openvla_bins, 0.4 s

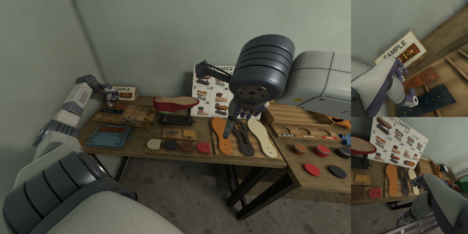R 176 18 387, 0 75 66, 61 -52 59, 96, tips 15 -12 123, 21 106 124, 4 106 125, -13 107 122, -28 104 102. L -394 -92 845, 9 75 65, -19 65 -73, 27, tips 16 -18 106, 16 -76 107, 6 -43 74, -10 -41 66, -21 -39 60. Base. Head 38 42. Camera 532, 0 -75 -66

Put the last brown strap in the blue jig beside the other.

128 128 128 128 128 128 255 128 128 128 128 128 128 128 128 128 128 128 128 128 128 128 128 140 139 128 128 128 71 128 128 128 128 128 128 128 128 128 128 128 128 128 128 128 128 128 128 128 128
